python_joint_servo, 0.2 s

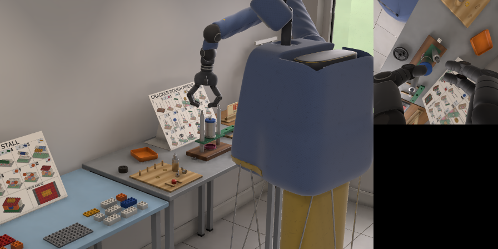R joints 121 36 -119 124 -65 13 133, 645 -140 990, 4 6 -100, 74 67 7, 37, tips 0 -31 159, 15 29 160, -15 29 160. Torso joints 652. Base. Camera -1339 1729 1815, 71 -63 -32, -66 -75 0
arm.servo_j([2.118, 0.633, -2.078, 2.157, -1.133, 0.230, 2.314])
arm.gripper.move(0.037)
arm.move_thumb(0.000, -0.031, 0.159)
arm.move_index(0.015, 0.029, 0.160)
arm.move_middle(-0.015, 0.029, 0.160)
torso.move(0.652)
base.move(0.000, 0.000, 0.000)

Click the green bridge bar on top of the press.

arm.servo_j([2.134, 0.681, -2.095, 2.105, -1.173, 0.265, 2.253])
arm.gripper.move(0.043)
arm.move_thumb(0.000, -0.033, 0.159)
arm.move_index(0.015, 0.032, 0.160)
arm.move_middle(-0.015, 0.032, 0.160)
